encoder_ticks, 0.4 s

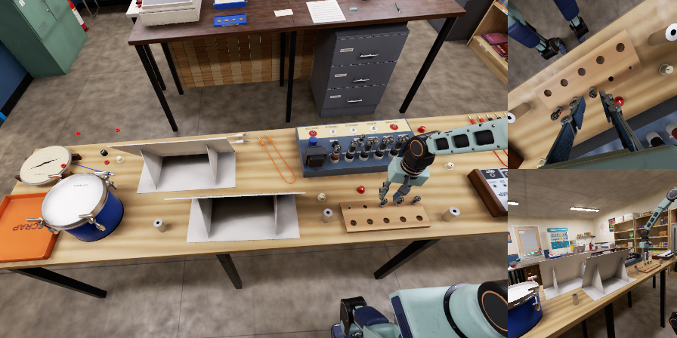R joints -3 20 6 125 -5 33 -152, 415 51 103, 2 -1 -100, 28 96 0, 35. Torso joints 392. Base. Camera -17 503 945, 57 2 -82, -5 -100 -6
2016,2281,2113,3473,1996,2429,322,35,392,0,0,2048

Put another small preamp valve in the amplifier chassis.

2014,2292,2113,3470,1994,2423,325,35,392,0,0,2048
